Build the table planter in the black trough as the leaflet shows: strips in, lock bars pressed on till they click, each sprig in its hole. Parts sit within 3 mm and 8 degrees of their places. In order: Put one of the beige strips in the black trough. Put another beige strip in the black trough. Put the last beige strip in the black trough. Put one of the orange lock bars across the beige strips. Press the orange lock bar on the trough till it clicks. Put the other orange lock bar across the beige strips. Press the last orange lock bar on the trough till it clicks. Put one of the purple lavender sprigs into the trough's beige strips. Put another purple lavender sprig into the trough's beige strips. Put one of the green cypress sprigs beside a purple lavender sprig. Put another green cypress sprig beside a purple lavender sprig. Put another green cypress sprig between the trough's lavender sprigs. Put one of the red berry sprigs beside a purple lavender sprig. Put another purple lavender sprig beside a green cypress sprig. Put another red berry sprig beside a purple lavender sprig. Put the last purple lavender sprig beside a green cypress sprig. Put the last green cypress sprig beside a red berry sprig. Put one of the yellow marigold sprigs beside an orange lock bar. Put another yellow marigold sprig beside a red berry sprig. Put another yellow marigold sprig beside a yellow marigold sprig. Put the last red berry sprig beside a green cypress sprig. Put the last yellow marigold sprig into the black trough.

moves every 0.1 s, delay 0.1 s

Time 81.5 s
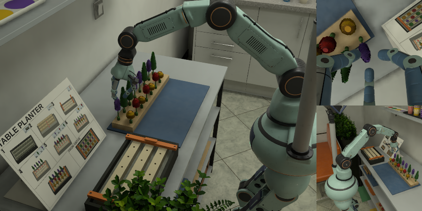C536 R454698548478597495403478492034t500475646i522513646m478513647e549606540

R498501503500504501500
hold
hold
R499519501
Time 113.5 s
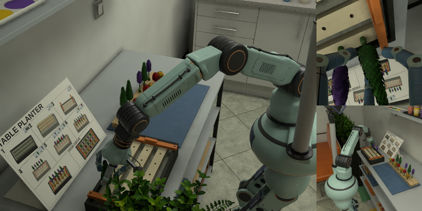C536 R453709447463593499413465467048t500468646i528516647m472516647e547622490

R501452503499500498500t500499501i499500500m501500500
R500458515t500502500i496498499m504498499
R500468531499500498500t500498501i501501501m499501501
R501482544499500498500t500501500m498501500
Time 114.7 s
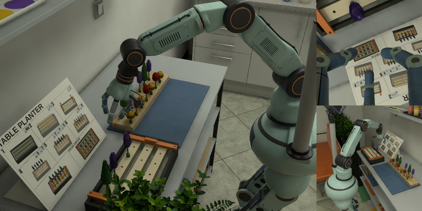C536 R455684498469595494411469467045t500469646i526515647m473516647e556599518

R501500554499500498500
R501500554
R501500554500500498500
R502499553499500498500
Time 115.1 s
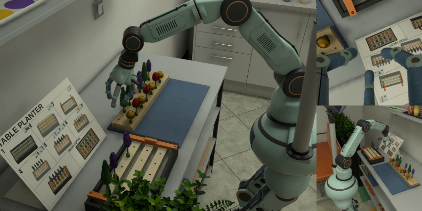C536 R455684521471595492410470468045t500469646i526515647m473516647e557597528

R502500554
R501500554500500498500
R501500554499500498500
R501503553499500498500
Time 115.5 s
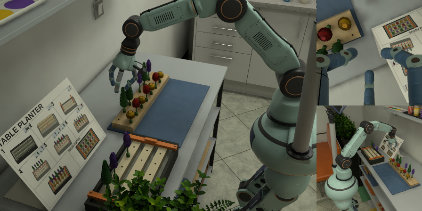C536 R456684545474596491410472468045t500469646i526515647m473516647e556598538

R501508551
R501524540499500498500
R500539527499499498500
R499549513499499499500
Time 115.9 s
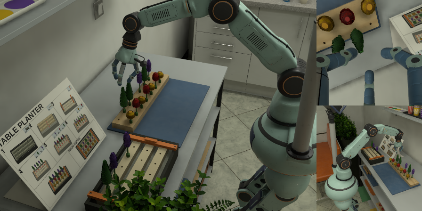C536 R457689563476596489409474468045t500469646i526515647m473516647e553604548

R500549504499500499500
R500531500
R500510500
hold
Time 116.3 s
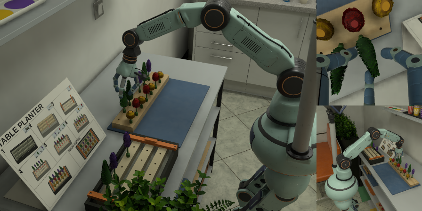C536 R456708566478597487409475468045t500469646i526515647m473516647e547612551

hold
R501512498
R501525497
R501527497
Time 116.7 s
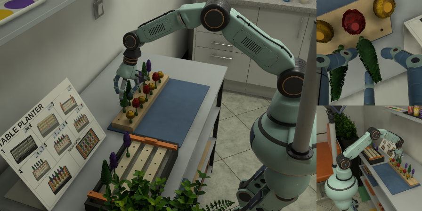C536 R457711566478597487409475468045t500469646i526515647m473516647e547612551

R500521499
R500513500
hold
hold
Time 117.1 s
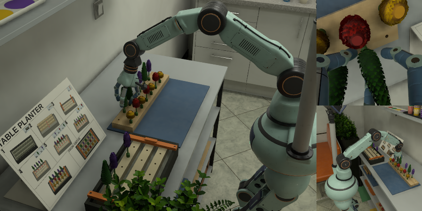C536 R457719565478597487409475468045t500469646i526515647m473516647e545616552

Rt500504500i495497500m505497500
hold
Rt500504500m505497500
Rt500504500i495497500m505497500
Rt500504500i495497500m505497500
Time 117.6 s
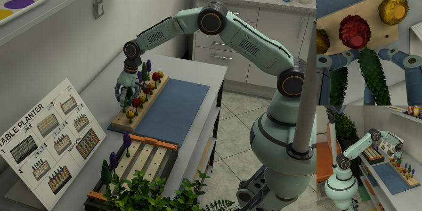C536 R457719565478597487409475468036t500473646i522513647m478513647e545616552

Rt500504500i495497500m505497500
Rt500502499i497498498m504497498
Rt500505498i493496496m508495496
Rt500508497i489493494m512493494
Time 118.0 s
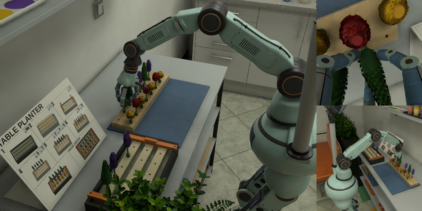C536 R457719565478597487409475468032t500475647i520512648m480512648e545616552

Rt500509496
hold
hold
R500487500
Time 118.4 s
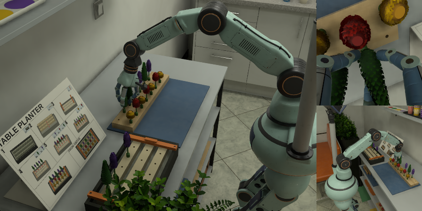C536 R457719565478597487409475468030t500475646i519511646m481511647e545616552

R501474499500501500500t500508497
R502465495500504500500
R503463489500508499500
R504461483500513498500
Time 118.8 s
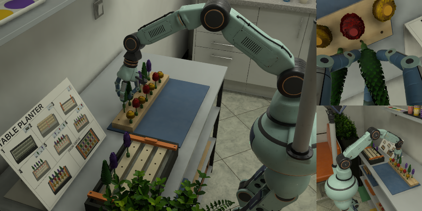C536 R457712565477597488408475469030t500475646i519511646m481511647e548611550

R505461478500516498500
R506468472500518498500
R508476467500518499500
R509486461501518499500
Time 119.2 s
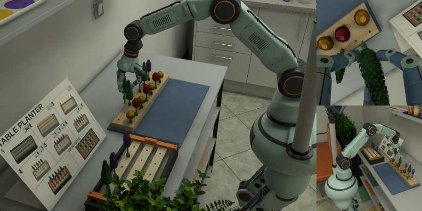C536 R459695557477597492403477488030t500475646i519511646m481511647e554601543

R510493457500518499500
R510498454500518499500
R510500454500518499500
R510502454500517500500
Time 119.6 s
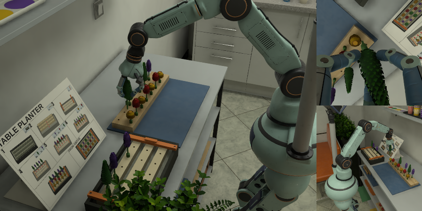C536 R464690537478597500404478518030t500475646i519511646m481511647e559595534

R510503454500518500500
R511505454500518500500
R511508455500518501500
R510509454500518501500
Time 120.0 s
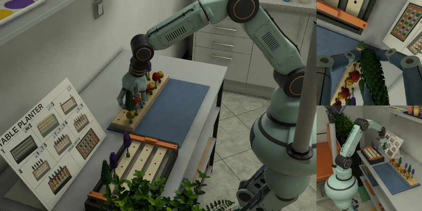C536 R468691520479597506411478540030t500475646i519511646m481511647e561594524

R510512457500517501500
R507519471500511501500
R503524486499505501500
R501517495499502500500
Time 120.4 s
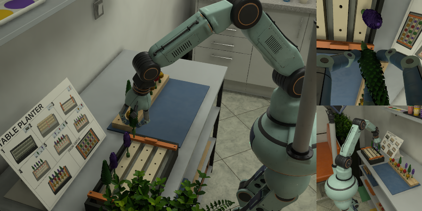C536 R472697500479597513425476561030t500475646i519511646m481511647e560595516

hold
hold
Ri490495496m510493495
R499501500
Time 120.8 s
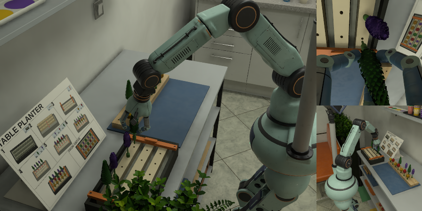C536 R473701499479597512426476563030t500475646i519511646m481511647e558597515

R498505500
R497509500499500499500
R498509501
R499507502
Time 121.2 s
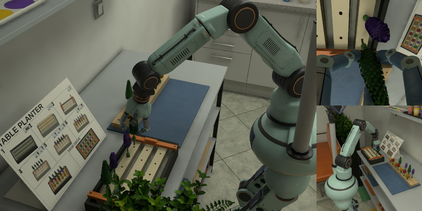C536 R472703499480597512426477563030t500475646i519511646m480511647e557598514

R500506502
R500505502
R500505501
R500505501
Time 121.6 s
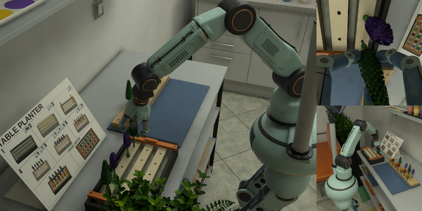C536 R472706500480597511426478563030t500475646i519511646m480511647e556599515

hold
hold
hold
R500505500
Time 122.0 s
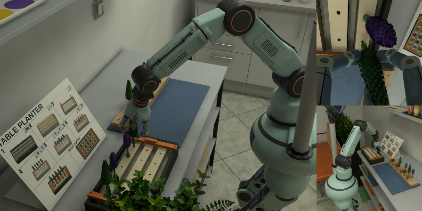C536 R472707500480597511426478563030t500475646i519511646m480511647e555600515

R500511499i491493496m511494495
R500513499
R500512500t500506498i493495497m509495496
R500508501t500502499i497499499m503498499
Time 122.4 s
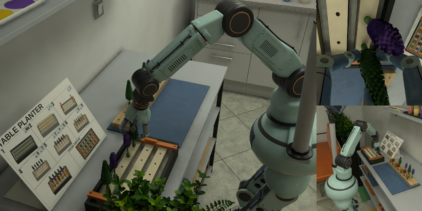C536 R472710500480597511426478563030t500475646i519511646m480511647e554601514

Rt500499500i500501500m499500500
R500503500t500497500i502502500m497501500
Rt500495500i504503500m495502500
Ri503502500
